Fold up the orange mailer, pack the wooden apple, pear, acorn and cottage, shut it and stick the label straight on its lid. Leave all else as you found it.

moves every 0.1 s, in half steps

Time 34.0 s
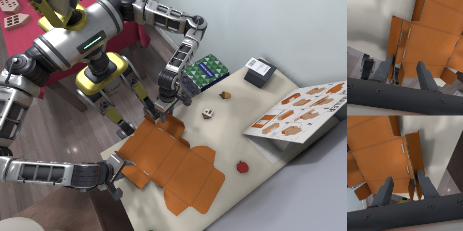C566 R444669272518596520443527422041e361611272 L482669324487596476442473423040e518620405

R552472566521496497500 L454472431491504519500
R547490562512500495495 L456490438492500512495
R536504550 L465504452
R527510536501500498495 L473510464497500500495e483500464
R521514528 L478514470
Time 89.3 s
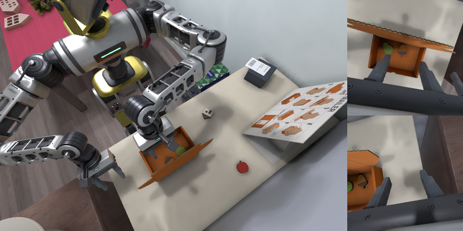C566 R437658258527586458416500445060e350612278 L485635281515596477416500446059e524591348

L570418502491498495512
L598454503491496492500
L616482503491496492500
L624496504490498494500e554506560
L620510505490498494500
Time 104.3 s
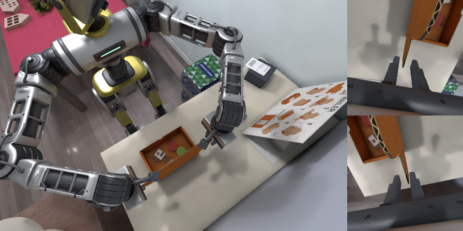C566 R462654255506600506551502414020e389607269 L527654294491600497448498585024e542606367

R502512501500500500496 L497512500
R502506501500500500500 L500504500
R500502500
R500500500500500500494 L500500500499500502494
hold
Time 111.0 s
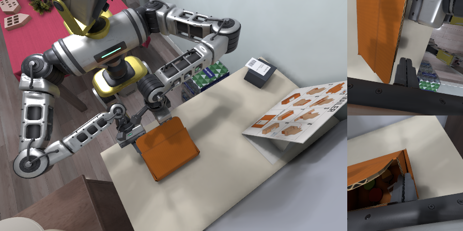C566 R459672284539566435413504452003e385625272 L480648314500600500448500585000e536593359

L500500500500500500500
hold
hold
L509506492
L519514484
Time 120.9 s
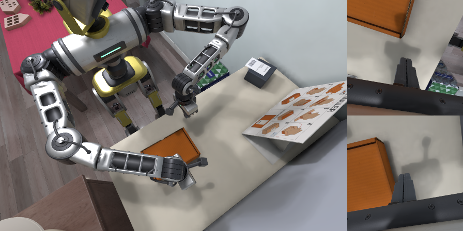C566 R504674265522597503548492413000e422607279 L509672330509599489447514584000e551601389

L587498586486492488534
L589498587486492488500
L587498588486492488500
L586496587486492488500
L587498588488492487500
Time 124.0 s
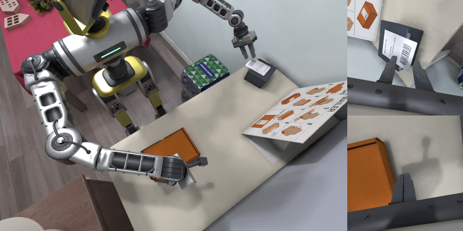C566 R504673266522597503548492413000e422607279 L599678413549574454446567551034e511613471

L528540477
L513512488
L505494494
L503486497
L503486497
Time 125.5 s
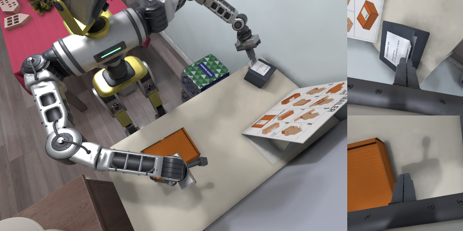C566 R504673266522597503548492413000e422607279 L603678410549574454446567551000e516613468

L502498501
L505478497
L509452492
L515428486e504494498
L517414483e504492498
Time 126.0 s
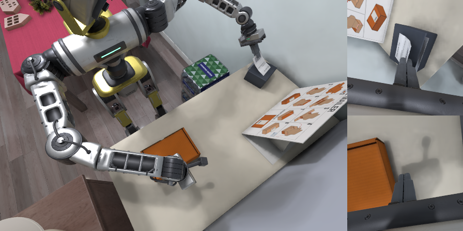C566 R504673266522597503548492413000e422607279 L604669408549574454446567551000e516612468

L519402484e508486497
L515406486e510490495
L508442491
L503480497
hold
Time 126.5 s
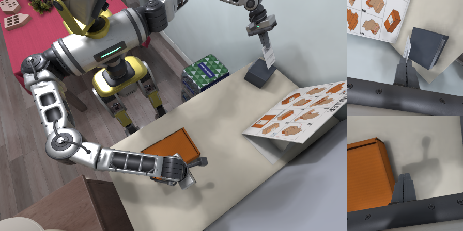C566 R504673266522597503548492413000e422607279 L607651405549574454446567551000e518610467

hold
R476498500502484486500 L476500466500502500500
R453492502502466470500e402498455 L451500431502504501500
R432488502501458462500e370508454 L431498409503504500500e510488495
R427486505501454459500e363524466 L426500402502506501500e515496489
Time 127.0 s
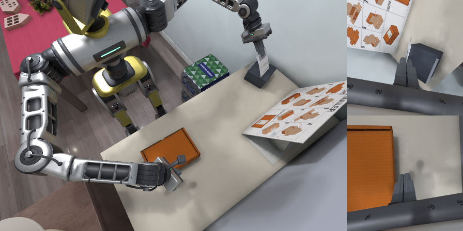C566 R495672266538592509562482424000e405607271 L598651393548575454447567553000e519607467

R423486507502452457500e361538483 L426502399502506501500e524502484
R421482506502452457500 L427498398502506501500
R420486507503456460500 L424500398502506501500
R427488505503460466500 L426502399502506504500
R455492503501476480500 L426500399502506504500
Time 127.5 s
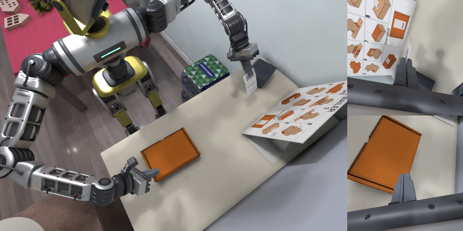C566 R473668268561572533577456454000e373617271 L576651363543577452449564557000e529606460

L426500399502508501500
R500500500500498500500 L422502404502508501500
L416502407502508504500
L410502412502506504500
L406504419502506501500
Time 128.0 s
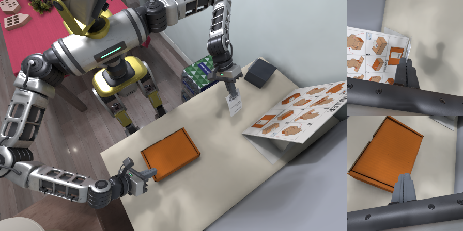C566 R472668268561571534577455455000e371618272 L553652338539578451452562562000e545604438

Re500500500 L400504427502508501500e541488391
L397504430503508503500e534484381
L397502430502508501500e523488372
L394506430502508501500e511494362
L393504431503506503500e498494356
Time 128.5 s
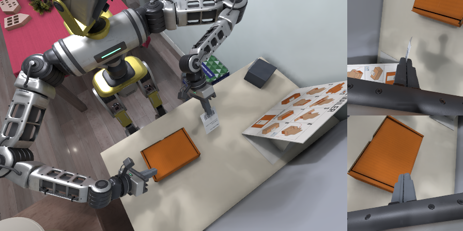C566 R473667268561571534577455455000e371618272 L526653319535580450456560566000e553601405

L393504431502506504500e484498359
L394506430500508503500e470500366
L396506431502508501500
L394502430502506501500
L393504431502506501500
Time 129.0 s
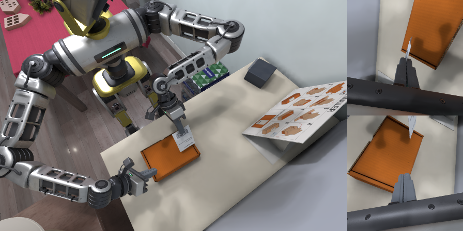C566 R473668268561571534577455455000e371618272 L500654302531581450458559569000e543601369

L393506431502506501500
L402504436502506501500e422504409
L437502459e454500450
Le486500485
L500500500
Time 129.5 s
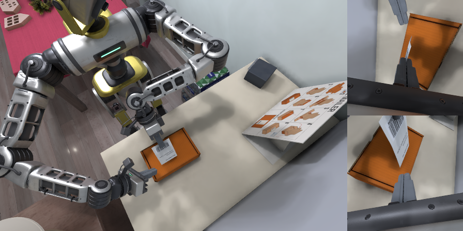C566 R473668268561571534577455455000e371618272 L481655289529582450460558571000e528603350

hold
hold
hold
L498512499499502502500
L496528499500502503500
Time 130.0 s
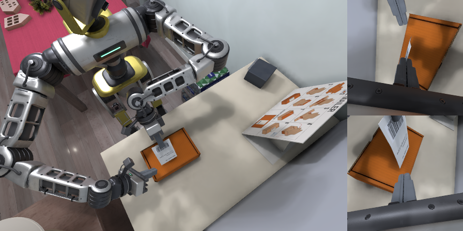C566 R472668268561571534577455455000e371618272 L480656289528582449461558572000e529603350

L494550500
R503502505 L495568503
R519512527 L494568510
R537524553501500498500 L493558515
R552532571e535512496 L491546516e496520499
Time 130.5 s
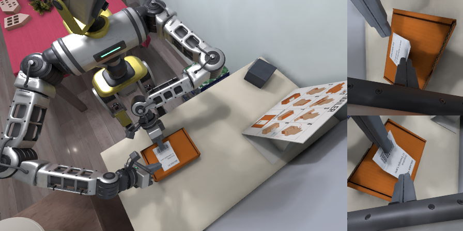C566 R476670274562571535577455455000e373619272 L479671291527582450460557572000e528612350

R554534575e541508496 L493540515
R535522548 L497532510
R511510518 L496526507
R496520507 L497514503
R492536512
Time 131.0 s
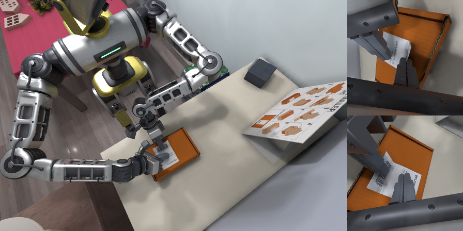C566 R484677285562570535577455455000e380622271 L477679293527582450460557572000e527616350

R495534509
R499520502
R506512487
R515512471
R521510457497502500500
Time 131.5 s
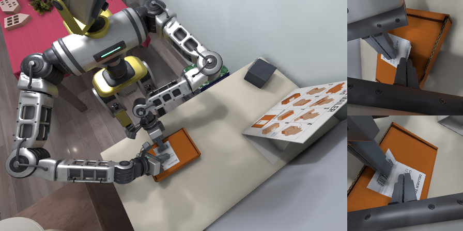C566 R484680285562570537577455455001e381624272 L478679293528581449460558571000e527616350

R523512449 L495502506
R523512449
R522512450 L495502506503502503518
R516512463
hold
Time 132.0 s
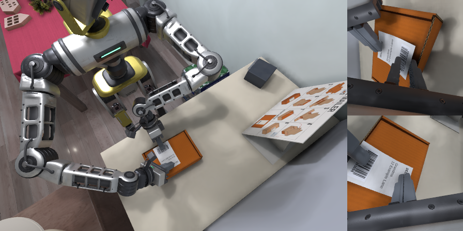C566 R489680275562570535577455455000e386626272 L477679294527582449461557572018e527616350

hold
hold
hold
L501498498
R501510496 L499488502
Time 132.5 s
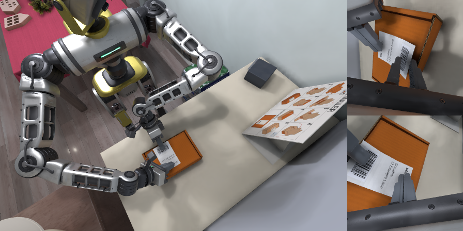C566 R489680275562570535577454455000e386626272 L477678294527582449461557572018e527616350

L498476506
L494468513
R501508496 L493464520500500500540
R498492499e498486496 L511462528500500500540
R495478506 L531458535500500500538
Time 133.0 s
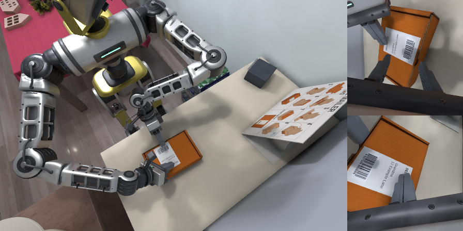C566 R489679275562570534577454455000e386625272 L478669299527582449461557572060e529612351

R482480530 L544450543
R470494556 L548442552
R464502567 L552440553
R465506562e466488500 L549444550
R477518539 L532466533
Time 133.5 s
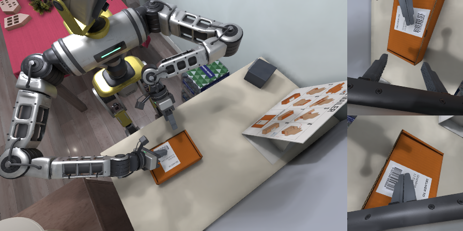C566 R481678288562571534576454455000e377621272 L490655312526582449461557572070e542603366

R493530515 L512488510501498498500
R499524502
R500510500
R500498500
R497486503
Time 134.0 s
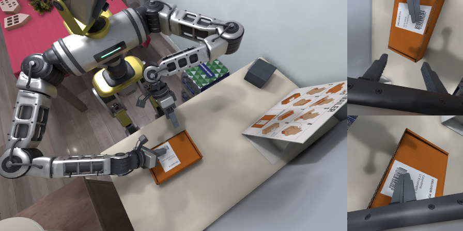C566 R480680290562570534576454455000e376622272 L491654313527582450461557572070e543602368

R489486522
R481494537
R484514528
R494524510
R499520502
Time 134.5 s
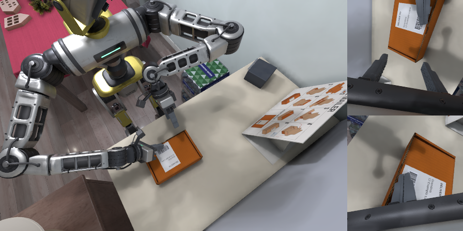C566 R477681296563570534576454455000e374622272 L491653313527582450461557572070e543602368

R500508500
R500482500
R497454497502500501540e492468493
R482432484500500500540e474460496
R461428469500500500540
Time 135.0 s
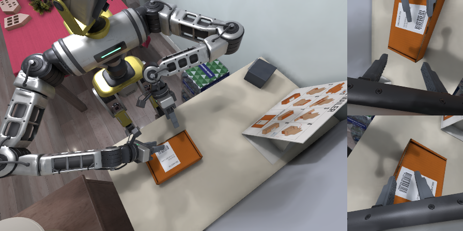C566 R474670294562570534576454455048e371617272 L491654313527582450461557572070e543602368

R447420457500500500532
R444418455
R464446471
hold
hold
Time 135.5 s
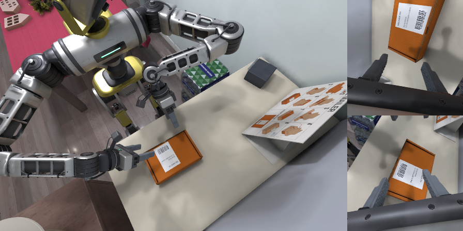C566 R465657286562570534576454455071e359611274 L491653313527582450461557572070e543602368

hold
R500500500
hold
hold
hold
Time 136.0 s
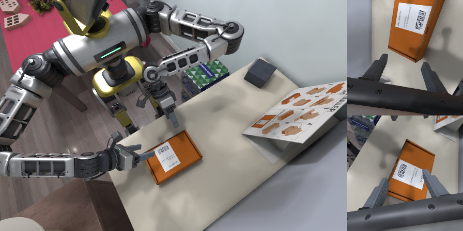C566 R465657286562570534576454455071e359611274 L491653313527582450461557572070e543602368

hold
hold
hold
hold
hold
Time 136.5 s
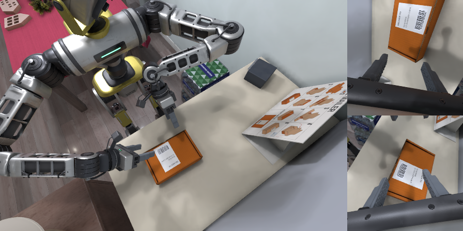C566 R465657286562570534576454455071e359611274 L491653313527582450461557572070e543602368

done
